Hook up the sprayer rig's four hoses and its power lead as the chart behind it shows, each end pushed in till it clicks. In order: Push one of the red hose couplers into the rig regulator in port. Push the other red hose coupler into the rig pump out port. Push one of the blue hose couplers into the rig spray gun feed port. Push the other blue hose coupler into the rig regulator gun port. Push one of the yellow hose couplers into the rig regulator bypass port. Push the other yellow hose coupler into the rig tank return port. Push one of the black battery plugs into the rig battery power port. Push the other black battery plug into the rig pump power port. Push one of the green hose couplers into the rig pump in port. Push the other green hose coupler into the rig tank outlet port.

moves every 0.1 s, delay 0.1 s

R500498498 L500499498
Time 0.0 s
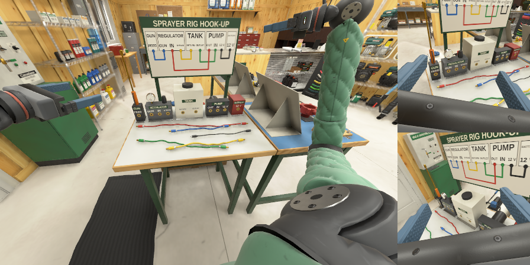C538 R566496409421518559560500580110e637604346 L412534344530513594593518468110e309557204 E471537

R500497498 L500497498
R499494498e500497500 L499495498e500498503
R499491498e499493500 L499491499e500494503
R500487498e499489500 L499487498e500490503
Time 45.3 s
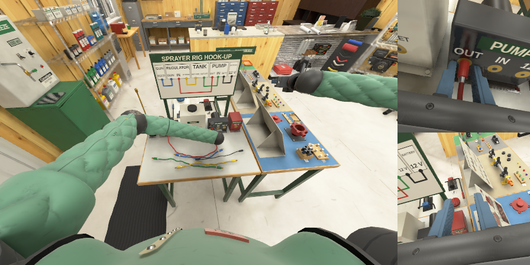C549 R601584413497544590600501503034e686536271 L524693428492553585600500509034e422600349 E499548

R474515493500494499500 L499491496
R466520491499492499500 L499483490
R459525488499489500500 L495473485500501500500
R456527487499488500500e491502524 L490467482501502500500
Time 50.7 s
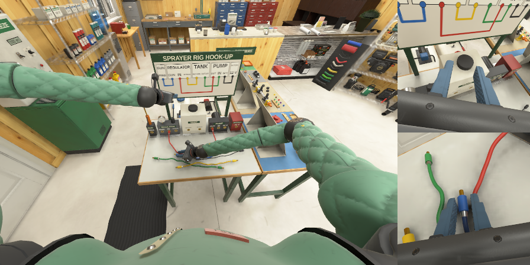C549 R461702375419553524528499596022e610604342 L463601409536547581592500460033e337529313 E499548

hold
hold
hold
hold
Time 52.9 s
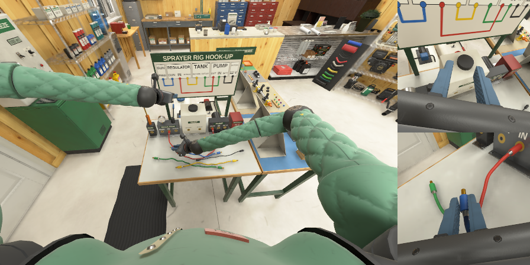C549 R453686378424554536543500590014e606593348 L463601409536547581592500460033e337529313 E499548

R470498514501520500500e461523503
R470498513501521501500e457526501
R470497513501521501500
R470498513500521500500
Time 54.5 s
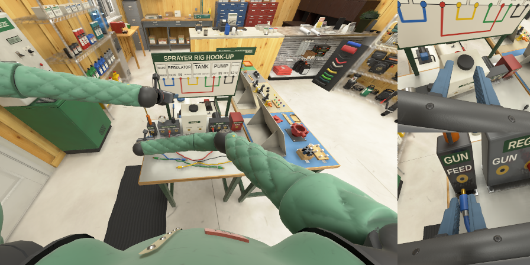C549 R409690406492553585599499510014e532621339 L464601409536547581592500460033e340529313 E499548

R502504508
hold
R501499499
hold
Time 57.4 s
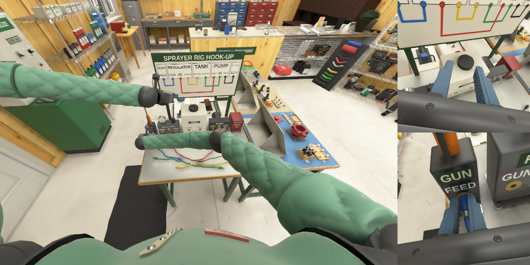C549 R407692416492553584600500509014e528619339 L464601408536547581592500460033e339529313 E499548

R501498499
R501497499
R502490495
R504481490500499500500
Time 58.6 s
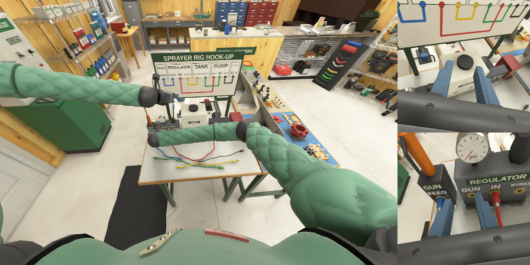C549 R430674408479553582597500524034e562610349 L464601408536547581592500460033e339529313 E499548

R556492501500489500500
R555492500500489500500 L501499498
R555491500500489500500 L501504496500503500500
R555490500500489500500 L501511493500507500500
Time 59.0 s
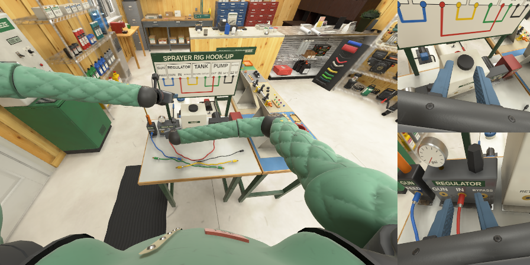C549 R452671408467553578592500539034e590603349 L464601408536547581592500460033e338529312 E499548

R556489499500489500500 L500518489500510501500
R554487499500489500500 L500523486499513501500
R555485500499489500500 L500528484499516500500
R555483500499489500500 L501532482500519500500
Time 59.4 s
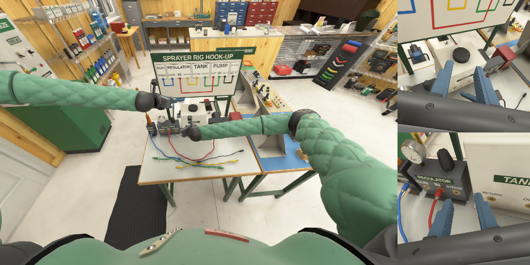C549 R474667408455553572585500553034e614593344 L463608405546548575585500448033e335533309 E499548

R553482499500489500500 L501533481501519500500
R554481500500490500500 L500534480500520499500
R554480500500490500500 L500534480500520499500
R552479499500490500500 L499533480500520500500
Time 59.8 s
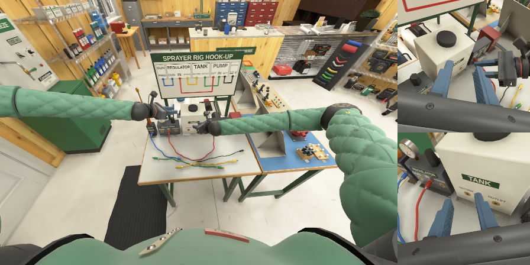C549 R496660409445554564576500565034e636580336 L463623398564547560568500427033e330541305 E499548

R550479499499490500500 L499534480500520500500
R543481499499491500500 L500533480500519500500
R536483499500493500500 L499535479499520501500
R527487499500494500500 L498534480499520502500
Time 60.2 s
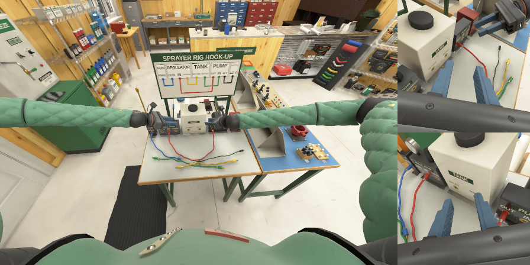C549 R516652409437554556566500575034e651564327 L462637390579547540545500411033e328549304 E499548

R515493499 L498533481499519503500
R506497500 L497535480499519504500
L497534480499519504500
L496534480500519504500
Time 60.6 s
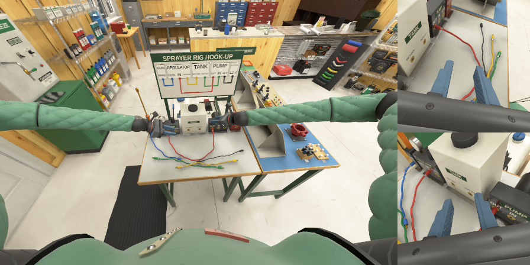C549 R523649409434554552562500578034e656558324 L461652382585550516519500402033e332553308 E499548

L496534479500519505500e521507524
L496534479500519505500e524509526
L497538480500518505500e522519522
L498543481501517504500e521532518
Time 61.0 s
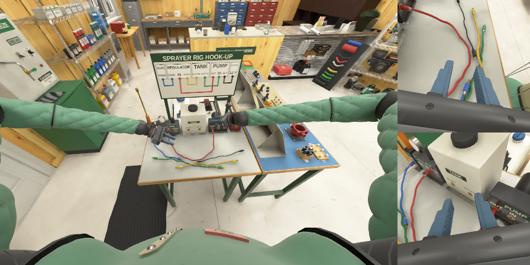C549 R523649409434554552562500578034e656558324 L460667374583556493491500400033e338555315 E499548

L500544484501514503500e521533517
R500498499 L502540489500509502500e521529516
L504532493500504501500e518524513
L503524495
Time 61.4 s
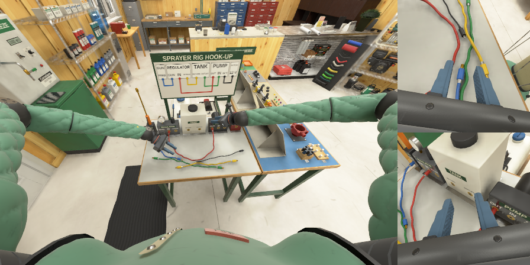C549 R523649409434554552562500578034e655558324 L459685368577559477472500404033e344566321 E499548

L502512498
hold
hold
hold
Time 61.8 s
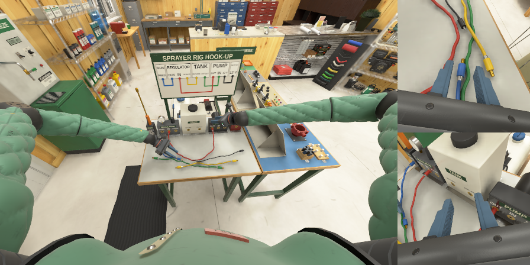C549 R523649408434554552562500578034e655558324 L460692367577559476471500404033e347571322 E499548

hold
L500499499
R499499499 L499499499
hold
L499499499
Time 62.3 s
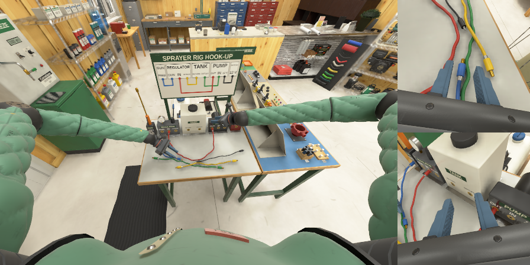C549 R523649409434554552562500578034e655558324 L460692367577559476471500404033e347571322 E499548

L500499499500501500500
hold
R500499499
L502502498500500500489
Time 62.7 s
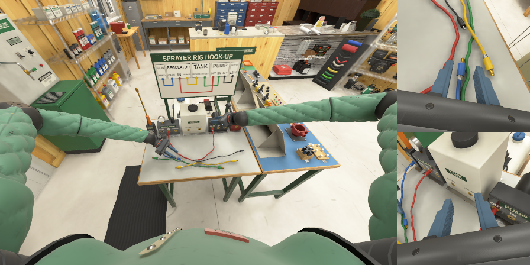C549 R523649409434554552562500578034e655558324 L460692367577559476470500405033e347571322 E499548

L505508497501501501500
L508514496
L509517495500502500500
L508517495
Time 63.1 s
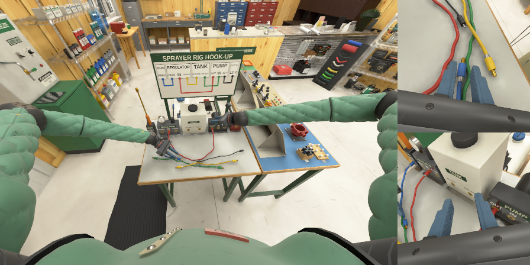C549 R523649409434554552562500578034e655558324 L462696366576560475469500405022e350575324 E499548

L506514497
L503511498501500501500
L501507499
L500506498
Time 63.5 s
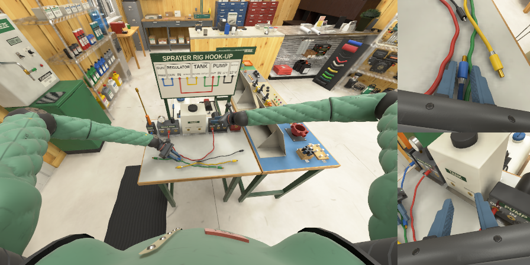C549 R523649409434554552562500578034e655558324 L464701365576560474468500405023e352578324 E499548

hold
hold
hold
hold
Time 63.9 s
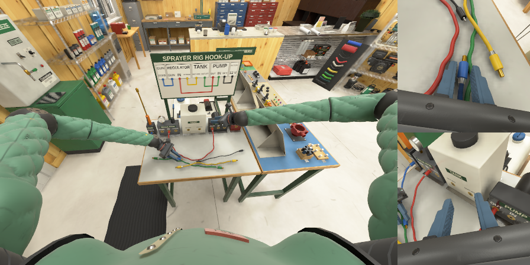C549 R523649409434554552562500578034e655558325 L464702366576560474467499405023e352579325 E499548

hold
L501505498501500501477
hold
hold
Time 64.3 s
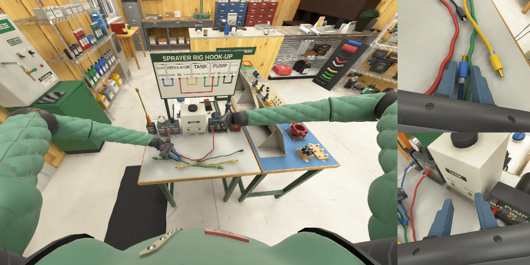C549 R523649409434554552562500578034e655558325 L464702365576559472467498406015e352579325 E499548

hold
hold
hold
hold
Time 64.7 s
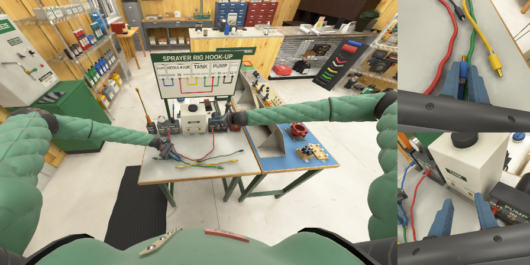C549 R523649410434554552562500578034e655558325 L464702366576559472467498406015e352579326 E499548

hold
L501502501
L501498501503499500500e504500503
L501491500
L501481500
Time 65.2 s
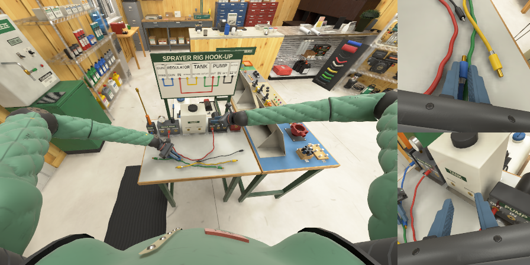C549 R523649409434554552562500578034e655558325 L464701366576559473467499406015e352578326 E499548

L500470499500498500500
L498465501500496500500
L494468504500491500500
L492476508500486500500e487490490
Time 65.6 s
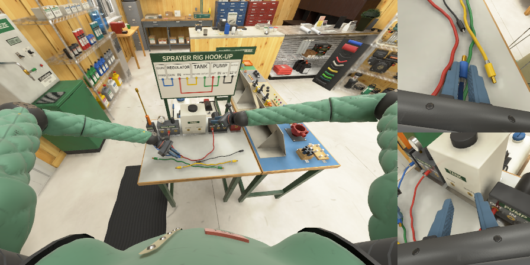C549 R523649408434554552562500578034e655558324 L464692365576560476471500404014e348571323 E499548

L490487511500482500500e487497488
L490495512500481500500e488504487
L490499512500480500500e489508487
L490499512500480500500
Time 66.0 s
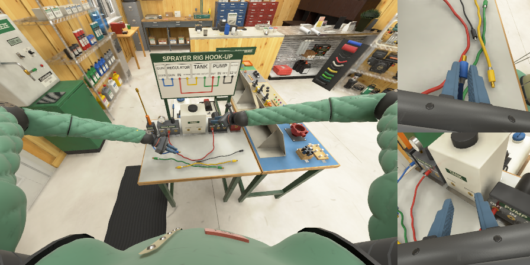C549 R523649409434554552562500578034e655558324 L460685370580560495494500400014e341567317 E499548

L490498512501481500500
L489498512501481500500
L489498511500481500500
L489498511500480500500
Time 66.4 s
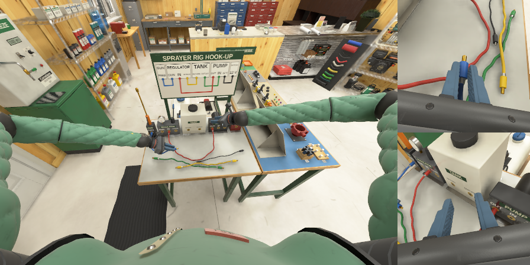C549 R523649409434554552562500578034e655558324 L456685376577560520525500403014e334570308 E499548

L489499511501480500500
L488499512501480500500
L488498511500481500500
L489498511500481500500
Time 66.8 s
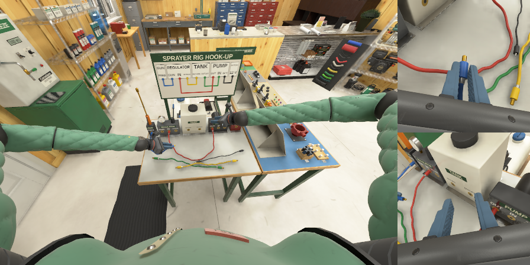C549 R523649409434554552562500578034e655558325 L451685382569560541551500414014e330574302 E499548

L488499511501481500500
L488498510501481500500e498521489
L488498510501481500500e500520491
L487498511500480500500
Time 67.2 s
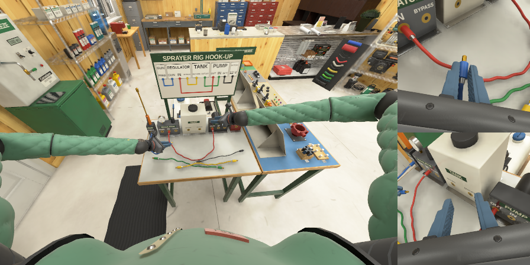C549 R523649409434554552562500578034e655558324 L446685386557560556570500428014e328579298 E499548

L487498511501480500500
L487499510501480500500
L487499509500481500500
L486498510500480500500
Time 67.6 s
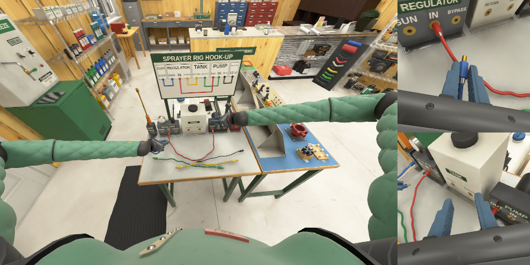C549 R523650409434554552562500578034e655558325 L441685391539560570587500451014e328585295 E499548

L486497510501480500500
L487498508500480500500
L487498508500480500500
L487499509500481501500
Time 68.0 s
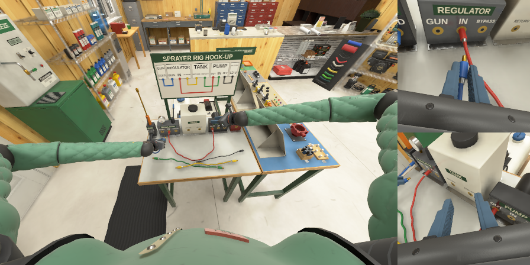C549 R523650409434554552562500578034e655558325 L435685395518560578597499477014e330590295 E499548

L486502513501482501500
L487505517501484501500
L491509522500488500500
L493513525500493500500e519509520
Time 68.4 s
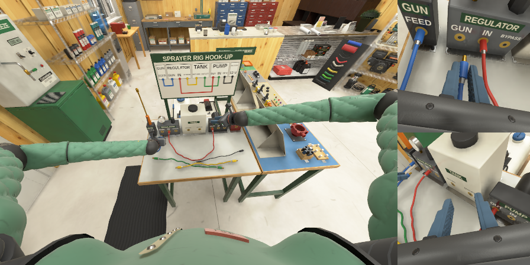C549 R523650409434554552562500578034e655558325 L429686401498559581600500503014e334594298 E499548

L496512522500497500500
L498508515
L500503506
hold
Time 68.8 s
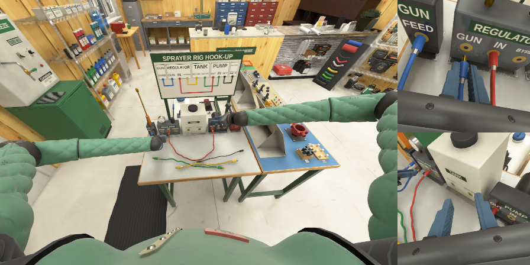C549 R523650409434554552562500578034e655558324 L427691410492560580600500509014e339597303 E499548

hold
hold
L500500503
L499500507
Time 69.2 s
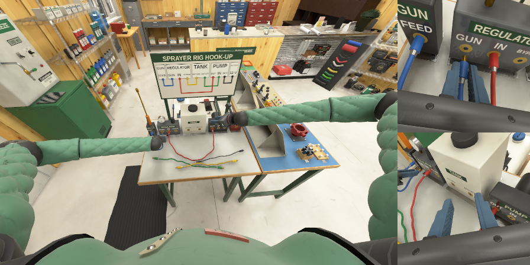C549 R523649409434554552562500578034e655558324 L427691410492559580600500509014e339597304 E499548

L499499508
L499499508
L500498507
L500498506
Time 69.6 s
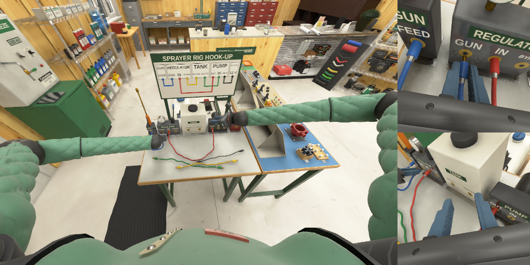C549 R523650409434554552562500578034e655558324 L426692414493560580600500509014e341597305 E499548

L500498506
L499498507
L499498509
L499498510
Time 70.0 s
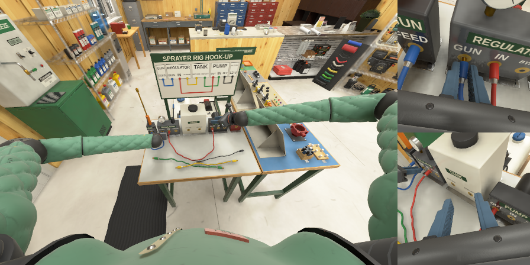C549 R523649409434554552562500578034e655558325 L426692416492560580600500509015e341597306 E499548

L499498509
L499498510
L499498510
L499498509
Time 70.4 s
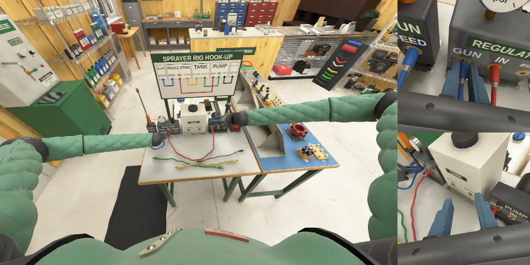C549 R523649410434554552562500578034e655558326 L426692419493561579600500509015e342597308 E499548

hold
hold
L500498503
L500498500
L500498499
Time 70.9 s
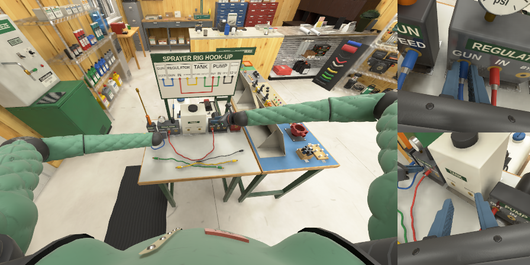C549 R523650410434554552562500578034e655558325 L426692419492561579600500509015e342597308 E499548

L501498498
L501498498501500500500
hold
hold
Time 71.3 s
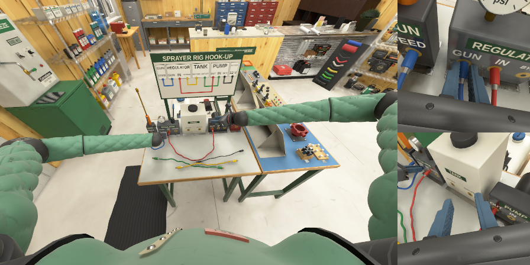C549 R523650409434554552562500578034e655558324 L426692418492559580600500510015e342597306 E499548

hold
R494502492500497500500 L501498498500500500519
R488506485500495500500 L500498499
R481509478500492500500
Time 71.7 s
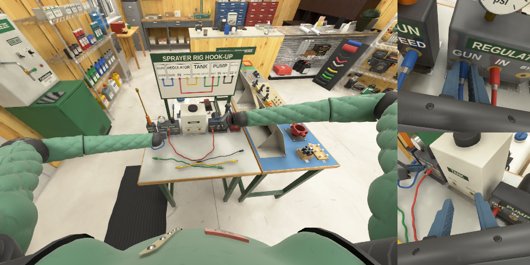C549 R521650407433554551560500580034e655558324 L426692418492559580600500510018e342597306 E499548

R477511473500490500500 L500496499
R472514468500488499500 L501490495
R468517464499486499500 L502482491500501500500
R466518461499485499500 L504472486501502500500
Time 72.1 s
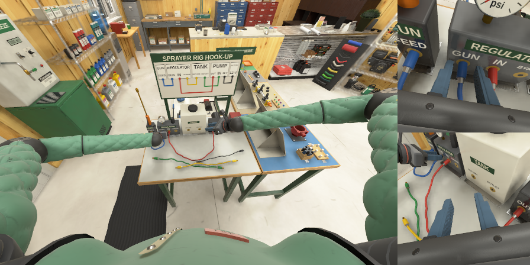C549 R511656395426555540548500588034e651560328 L426690417492559580600500510034e342597306 E499548

R466517460500485500500 L508465484501503500500
R466518459500485500500 L516459483502506500500e492482500
R466518459500485499500 L526454486503510500500
R466518459500485499500 L533452491504513500500
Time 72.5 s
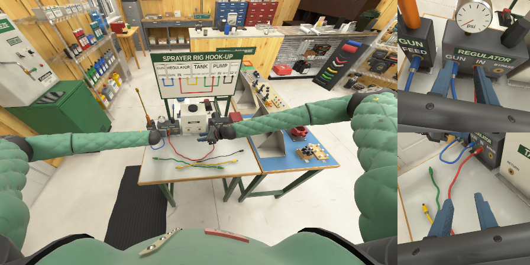C549 R497664379420555523528500596034e644564334 L432675411498557582600500503034e337591304 E499548

R468518461499485499500 L535454496504515500500
R468519461499485500500 L533451498504514500500
R468520462500485500500 L528449499503512499500
R470524463500486499500 L524446498503510499500e499476508
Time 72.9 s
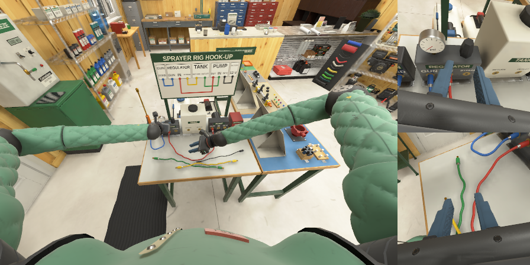C549 R483672363417556505507501600034e631567343 L445655409514553584599500483034e335583304 E499548

R472528467500488499500 L521444498503509499500e499471509
R478530476500492500500 L519443498502508500500e499472508
R485529483500495500500 L518444498502507500500e500475507
R491526491500497500500 L517444498502507499500e501472507
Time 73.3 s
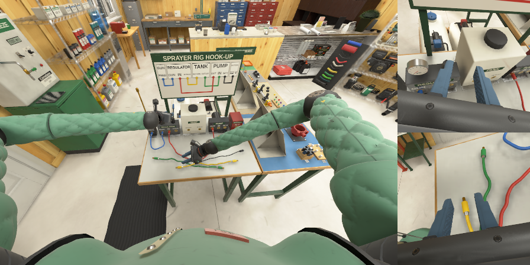C549 R472684351418557493491501600034e618575348 L453633409525550583596500471034e333571306 E499548

R495521495 L516445499502506499500e500473506
R498511498 L514448498501505500500e501474506
L512454498501505500500e501476505
L510460498501504499500
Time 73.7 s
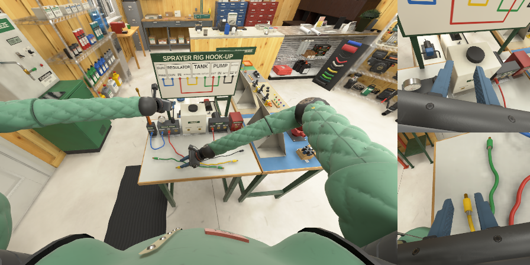C549 R470692350418557491489501599034e614583348 L459611409532548582593500464034e332560307 E499548

L507472498501503499500
L504483499
hold
L502498499
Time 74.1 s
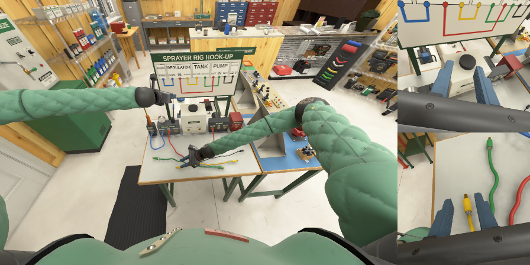C549 R470692350418557491490501599034e614582348 L461601409535547581592500460034e331553307 E499548

hold
hold
hold
R502498499 L502498498
hold
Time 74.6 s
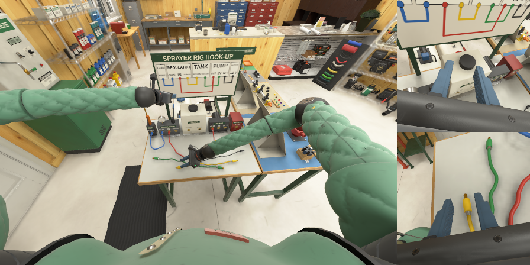C549 R470692350418557491490501599034e614582348 L461601409535547581592500460034e331553307 E499548

L502498498
L502498499
L502498499
hold
R500502498
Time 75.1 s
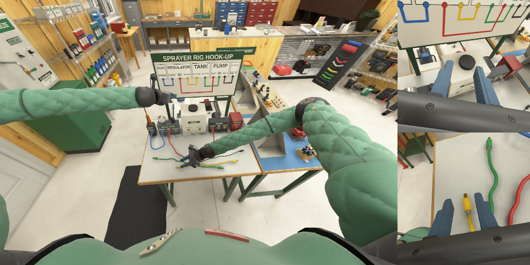C549 R470692350418557491490501599034e614582348 L461601409535547581592500460034e332553307 E499548

R498509498
R496515498501499500500
R494518497
R494517498
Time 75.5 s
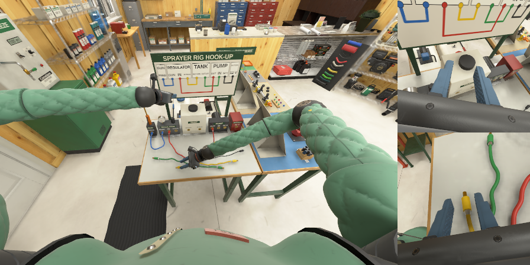C549 R469696350418557491489500599034e613586348 L461601409535547581592500460034e332553307 E499548

R495514498
R497510499
R499507499
R501504499
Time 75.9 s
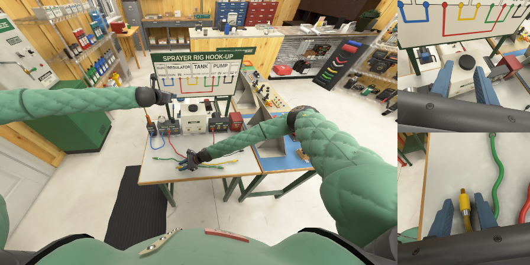C549 R466702349418557491489500599034e610592347 L462601409535547581592500460034e332553307 E499548

hold
hold
R501500499500500499466
hold
